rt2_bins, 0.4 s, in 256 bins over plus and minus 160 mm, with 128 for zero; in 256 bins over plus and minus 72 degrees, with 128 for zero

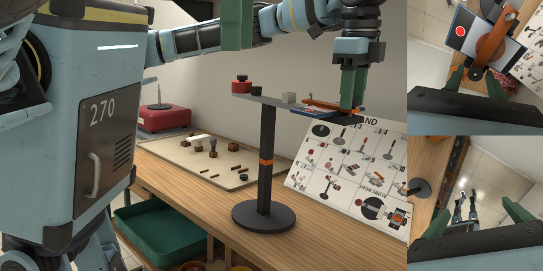R 373 -216 495, 0 0 -100, 0 -100 0, 110. L 561 77 376, 1 1 -100, 52 86 1, 46. Base. Camera 432 -654 498, -22 94 -27, 97 23 0

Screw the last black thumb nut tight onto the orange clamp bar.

0 128 128 128 128 128 128 0 127 131 149 128 128 161 147 128 128 128
